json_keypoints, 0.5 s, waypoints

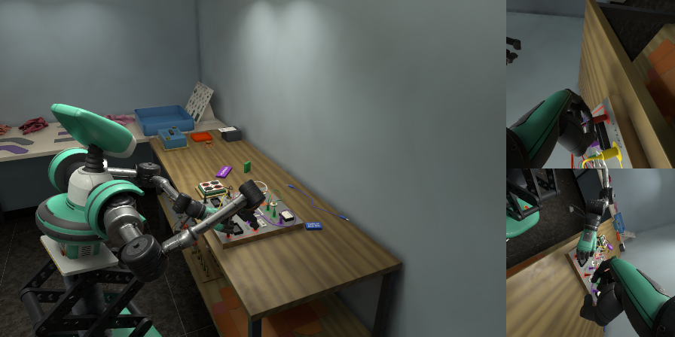R 398 -497 1006, 43 -4 -90, 9 100 0, 13, tips 18 27 106, 17 67 108, 6 43 74, -10 41 66, -21 39 60. L 461 -304 861, 76 6 -64, -9 100 -1, 0, tips 17 -38 105, 19 -54 108, 6 -43 69, -10 -41 61, -21 -40 55. Base. Camera -282 -1261 1667, 61 68 -41, 74 -67 0
{"right": {"points": [346.4, -492.8, 1114.7, 396.7, -513.7, 1006.4, 399.6, -480.6, 1006.5], "thumb": [17.6, 27.1, 106.4], "index": [17.2, 67.1, 107.9], "middle": [6.5, 43.5, 74.3], "ring": [-9.8, 40.5, 66.0], "little": [-21.4, 38.8, 59.9]}, "left": {"points": [369.4, -311.2, 938.6, 460.2, -294.1, 861.3, 461.9, -314.0, 861.5], "thumb": [16.5, -37.7, 105.5], "index": [18.8, -54.3, 107.6], "middle": [6.5, -43.4, 68.6], "ring": [-9.6, -40.7, 60.8], "little": [-21.3, -40.2, 55.2]}, "base": [0.0, 0.0, 0.000]}

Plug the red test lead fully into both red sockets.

{"right": {"points": [348.0, -493.1, 1114.1, 398.0, -513.9, 1005.8, 401.0, -480.9, 1005.9], "index": [17.3, 67.6, 107.6], "middle": [6.5, 43.5, 74.5], "ring": [-9.9, 40.5, 65.6], "little": [-21.2, 38.8, 59.9]}, "left": {"points": [372.4, -308.2, 922.8, 462.5, -289.7, 845.1, 464.3, -310.2, 845.1], "thumb": [19.2, -47.2, 101.1], "index": [21.1, -43.1, 102.3], "middle": [6.4, -44.4, 67.6], "ring": [-9.6, -41.7, 59.8], "little": [-21.3, -40.2, 54.2]}, "base": [0.0, 0.1, 0.000]}
